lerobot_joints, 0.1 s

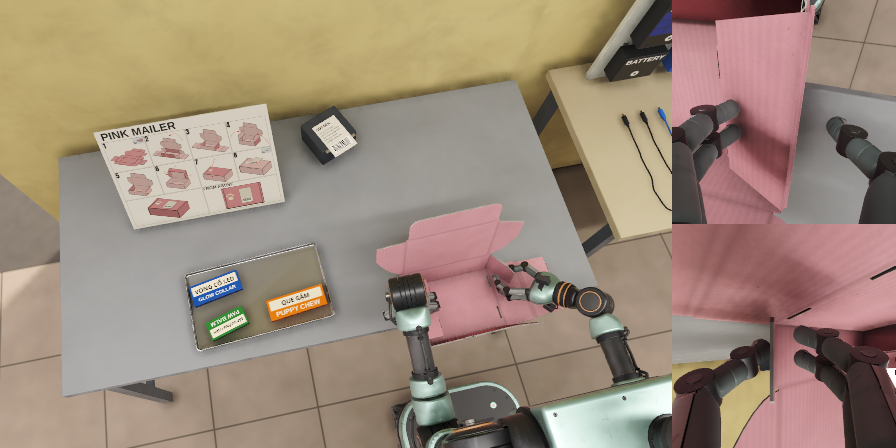R joints -19 -6 105 43 -53 -150, 444 -71 840, 58 58 -57, -66 74 8, 19, tips 0 -20 146, 12 16 147, -12 16 146. L joints -2 -2 112 9 -110 -84, 399 188 868, 1 -18 -98, -5 98 -18, 74, tips 0 46 146, 12 -45 147, -12 -45 146. Torso joints 788. Base. Camera 145 444 2185, 37 -9 -93, -21 -98 1
{"right_j1.pos": -18.9, "right_j2.pos": -6.3, "right_j3.pos": 104.7, "right_j4.pos": 43.0, "right_j5.pos": -52.7, "right_j6.pos": -150.0, "right_grip.pos": 15, "right_thumb_x.pos": 0.0, "right_thumb_y.pos": -19.8, "right_thumb_z.pos": 145.6, "right_index_x.pos": 11.5, "right_index_y.pos": 16.3, "right_index_z.pos": 146.8, "right_middle_x.pos": -11.5, "right_middle_y.pos": 15.9, "right_middle_z.pos": 146.2, "left_j1.pos": -1.8, "left_j2.pos": -1.7, "left_j3.pos": 112.2, "left_j4.pos": 9.5, "left_j5.pos": -109.6, "left_j6.pos": -83.7, "left_grip.pos": 59, "left_thumb_x.pos": 0.0, "left_thumb_y.pos": 46.0, "left_thumb_z.pos": 145.6, "left_index_x.pos": 11.5, "left_index_y.pos": -45.3, "left_index_z.pos": 146.6, "left_middle_x.pos": -11.5, "left_middle_y.pos": -45.4, "left_middle_z.pos": 146.5, "t1.pos": 788.2, "forward.pos": 0.0, "left.pos": 0.0, "turn_left.pos": 0.0}

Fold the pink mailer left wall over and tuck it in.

{"right_j1.pos": -15.4, "right_j2.pos": -6.2, "right_j3.pos": 106.0, "right_j4.pos": 37.3, "right_j5.pos": -61.2, "right_j6.pos": -141.3, "right_grip.pos": 16, "right_thumb_x.pos": 0.0, "right_thumb_y.pos": -20.3, "right_thumb_z.pos": 145.4, "right_index_x.pos": 11.5, "right_index_y.pos": 15.8, "right_index_z.pos": 146.3, "right_middle_x.pos": -11.5, "right_middle_y.pos": 16.2, "right_middle_z.pos": 146.2, "left_j1.pos": -1.9, "left_j2.pos": -1.9, "left_j3.pos": 111.9, "left_j4.pos": 8.8, "left_j5.pos": -109.4, "left_j6.pos": -83.9, "left_grip.pos": 58, "left_thumb_x.pos": 0.0, "left_thumb_y.pos": 45.5, "left_thumb_z.pos": 145.3, "left_index_x.pos": 11.5, "left_index_y.pos": -43.7, "left_index_z.pos": 147.0, "left_middle_x.pos": -11.5, "left_middle_y.pos": -44.0, "left_middle_z.pos": 147.4, "t1.pos": 788.0, "forward.pos": 0.0, "left.pos": 0.1, "turn_left.pos": 0.0}
